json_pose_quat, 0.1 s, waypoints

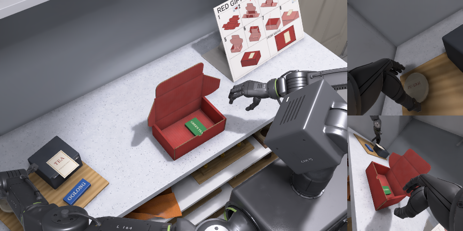R 452 -228 992, 28 24 -93, 71 59 37, 48, tips 12 9 105, 17 70 106, 4 70 105, -11 71 102, -23 72 92. L 634 523 903, -1 0 -100, -87 -50 0, 81, tips 13 10 103, 18 -89 104, 3 -90 105, -11 -90 102, -24 -88 86. Base. Camera -105 446 2021, 50 -36 -79, -58 -81 1
{"right": {"position": [0.452, -0.228, 0.992], "rotation": [0.079, 0.417, 0.889, 0.172], "gripper": 0.048, "thumb": [0.012, 0.009, 0.105], "index": [0.017, 0.070, 0.106], "middle": [0.004, 0.070, 0.105], "ring": [-0.011, 0.071, 0.102], "little": [-0.023, 0.072, 0.092]}, "left": {"position": [0.634, 0.523, 0.903], "rotation": [0.001, 0.866, -0.500, -0.003], "gripper": 0.081, "thumb": [0.013, 0.010, 0.103], "index": [0.018, -0.089, 0.104], "middle": [0.003, -0.090, 0.105], "ring": [-0.011, -0.090, 0.102], "little": [-0.024, -0.088, 0.086]}, "base": [0.000, 0.000, 0.000]}

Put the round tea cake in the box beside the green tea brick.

{"right": {"position": [0.451, -0.228, 0.992], "rotation": [0.079, 0.418, 0.889, 0.171], "gripper": 0.049, "thumb": [0.012, 0.010, 0.104], "index": [0.017, 0.071, 0.106], "middle": [0.003, 0.069, 0.106], "ring": [-0.011, 0.070, 0.102]}, "left": {"position": [0.634, 0.523, 0.880], "rotation": [0.000, 0.864, -0.503, 0.001], "index": [0.018, -0.089, 0.105], "middle": [0.003, -0.089, 0.105]}, "base": [0.000, -0.001, 0.000]}
